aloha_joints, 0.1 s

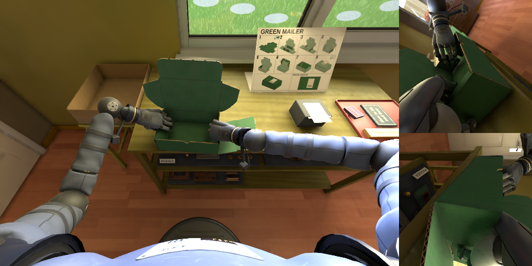R joints 60 46 -95 111 5 -30 4, 536 -75 29, 76 -3 -65, 4 100 1, 0, tips 14 38 123, 22 50 125, 8 50 125, -12 49 121, -27 49 109. L joints 23 25 -13 93 72 -83 -83, 535 161 34, 33 -18 -93, 10 98 -15, 27, tips 15 -30 122, 21 -72 125, 4 -72 124, -12 -79 122, -28 -71 109. Torso joints 604. Base. Head 0 54. Camera 121 0 585, 58 0 -81, 0 -100 0
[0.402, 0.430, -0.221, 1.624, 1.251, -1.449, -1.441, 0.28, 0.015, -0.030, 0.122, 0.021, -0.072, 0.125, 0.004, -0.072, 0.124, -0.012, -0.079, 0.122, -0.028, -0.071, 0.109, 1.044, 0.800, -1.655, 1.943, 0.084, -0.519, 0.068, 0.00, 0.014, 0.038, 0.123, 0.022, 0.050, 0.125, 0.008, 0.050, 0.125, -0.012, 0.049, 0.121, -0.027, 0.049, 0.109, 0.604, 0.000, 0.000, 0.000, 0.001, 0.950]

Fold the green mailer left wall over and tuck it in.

[0.337, 0.437, -0.175, 1.661, 1.288, -1.381, -1.560, 0.17, 0.016, -0.036, 0.121, 0.021, -0.063, 0.124, 0.004, -0.068, 0.124, -0.012, -0.077, 0.122, -0.027, -0.068, 0.109, 1.006, 0.797, -1.638, 1.922, 0.032, -0.512, 0.078, 0.00, 0.021, 0.075, 0.102, 0.018, 0.027, 0.113, 0.005, 0.040, 0.119, -0.012, 0.046, 0.120, -0.026, 0.048, 0.109, 0.603, 0.000, 0.000, 0.000, 0.002, 0.949]
